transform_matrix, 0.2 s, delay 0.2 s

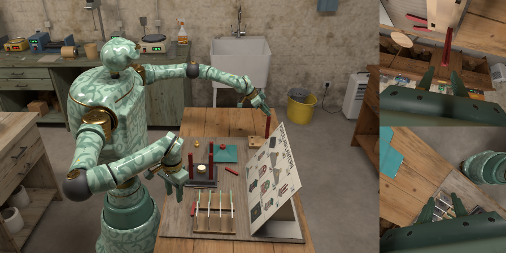R 374 -387 1064, 0 0 -100, -81 59 0, 40. L 731 309 1022, 66 5 -75, -7 100 0, 40. Base. Camera 581 -1159 1839, -15 83 -53, 99 15 -4
right matrix: -0.589 -0.808 -0.002 0.374 -0.808 0.589 -0.002 -0.387 0.003 0.001 -1.000 1.064; gripper: 0.040
left matrix: -0.747 -0.066 0.662 0.731 -0.047 0.998 0.047 0.309 -0.664 0.004 -0.748 1.022; gripper: 0.040
base: 0.000 0.000 0.000

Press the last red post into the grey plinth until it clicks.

right matrix: -0.589 -0.808 -0.003 0.374 -0.808 0.589 -0.002 -0.387 0.003 0.001 -1.000 1.064
left matrix: -0.746 -0.065 0.662 0.731 -0.046 0.998 0.047 0.310 -0.664 0.004 -0.748 1.017
